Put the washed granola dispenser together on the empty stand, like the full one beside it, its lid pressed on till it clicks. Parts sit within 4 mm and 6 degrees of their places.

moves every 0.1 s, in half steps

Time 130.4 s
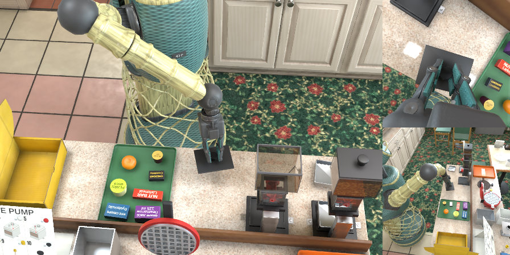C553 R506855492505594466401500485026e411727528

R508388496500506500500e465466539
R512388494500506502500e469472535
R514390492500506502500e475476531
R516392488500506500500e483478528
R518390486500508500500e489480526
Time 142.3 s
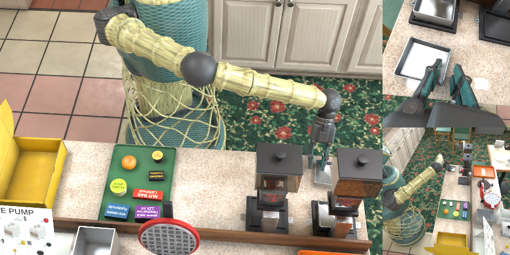C553 R599877492486579440402499522030e496784524

R500500500500500500470
hold
hold
hold
hold
hold
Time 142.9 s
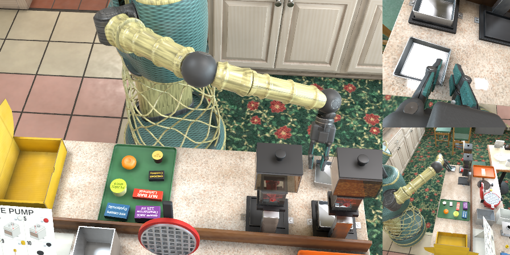C553 R599877492486579440402499522022e496784524

hold
hold
hold
hold
R498474500
R490450500
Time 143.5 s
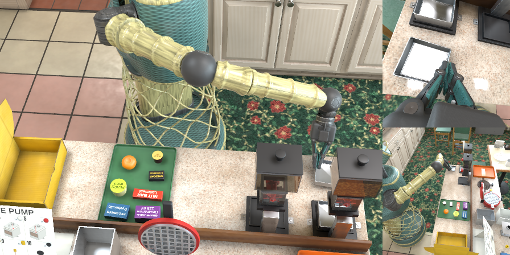C553 R599873491486579440402499522002e495783524

R468438493500498500500
R444442485500496500500
R423454476500496500500
R411470476500496500500
R407486474500496500500
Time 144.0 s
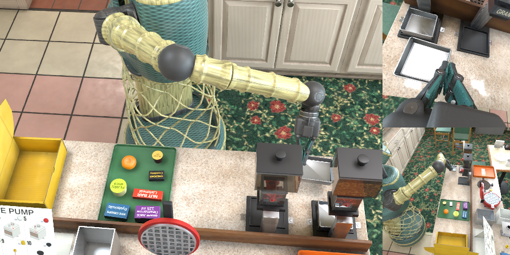C553 R581862487489579440402500518002e479770518

R405494470500496500500
R401502466500496500500
R401506466500496500500
R405512464500496500500
R411518462500496500500
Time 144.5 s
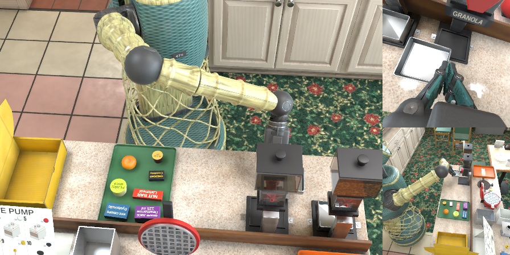C553 R555863477492579439401500513002e455762510

R415524456500496502500
R421528452500496502500
R443530453500498500500e445518477
R467526455
R483516454500500500500
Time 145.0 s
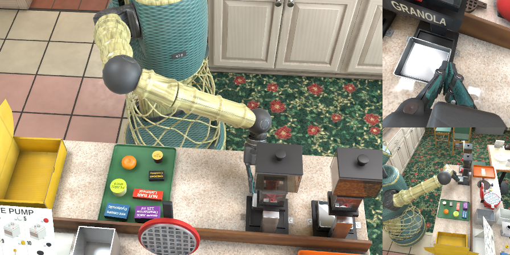C553 R540871465493579439401500511002e439765504

R493504456
R497498472
hold
hold
hold
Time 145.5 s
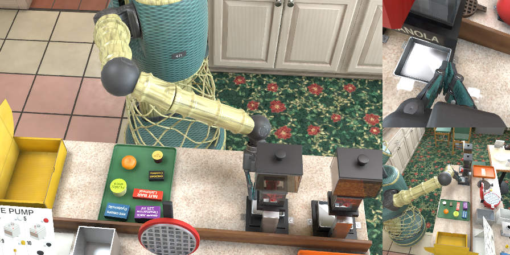C553 R539871460493579439401500511002e437767503

hold
hold
hold
R500502486
R499504472500498498500
R499508470
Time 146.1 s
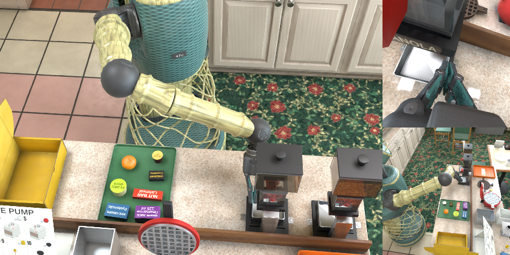C553 R539872456494579439401500510002e437768502

R499510476
R500514488
R500514496
R500510498
hold
hold
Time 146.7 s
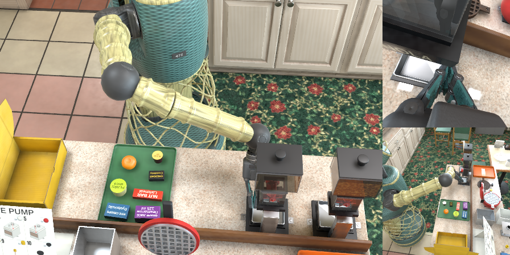C553 R539874454494579439400500510002e437770501

R500504498500500500510
hold
hold
hold
R502488512
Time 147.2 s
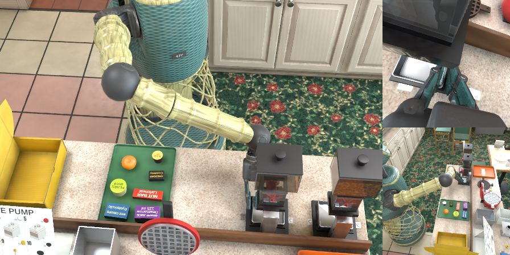C553 R539875453494579439400500510016e437770501

R503470526
R505452548500500500517
R506440568
R510434580500500500533
R510432584e499452526
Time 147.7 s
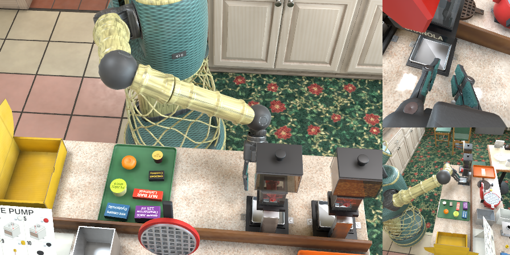C553 R540864465495579439400501510039e436760506

R510440578500500500512e499458524
R508450564e500466520
R505466544
R502486520
hold
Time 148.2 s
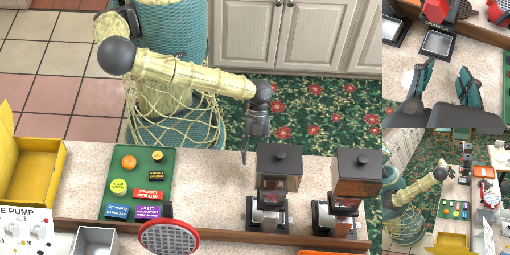C553 R542851481495579439400501509060e436752510

hold
hold
hold
hold
hold
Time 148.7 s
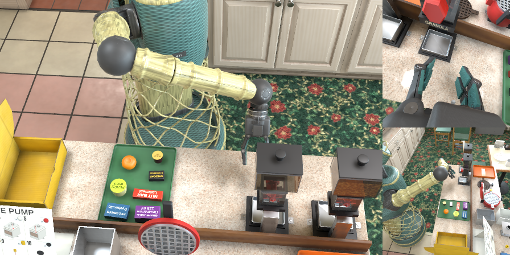C553 R542851481495579439400501510060e436752510

hold
hold
hold
hold
hold
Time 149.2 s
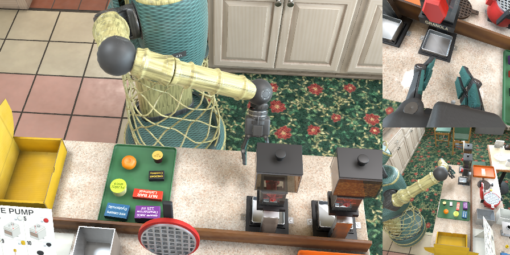C553 R542851481495579439400501510060e436752510

done
